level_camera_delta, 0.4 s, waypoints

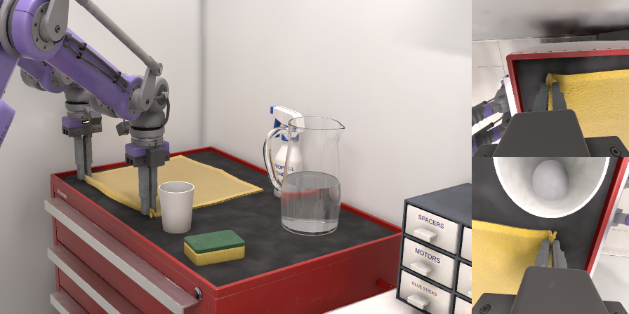R -168 545 1429, 0 100 0, -80 0 -60, 4. L -340 545 1642, 1 100 1, 79 -1 61, 6. Camera 1350, 0 29 96, 100 -2 0

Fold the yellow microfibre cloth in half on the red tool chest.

R507489505500500500496 L507489505500500500498
